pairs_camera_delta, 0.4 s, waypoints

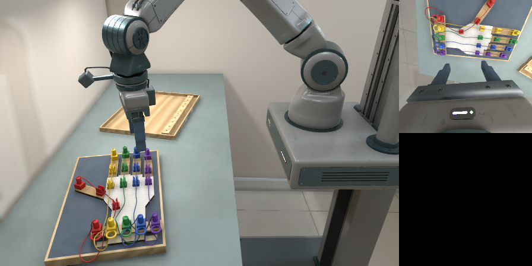R -140 8 718, 0 87 49, -34 -47 82, 75. Base. Camera 569, -1 -87 -49

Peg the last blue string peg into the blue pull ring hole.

position x=-3 y=-37 z=+8 rotation rx=+0.1 ry=+9.6 rz=+4.8 grip=+5 | base forward=+0 left=+0 turn_left=+0.0
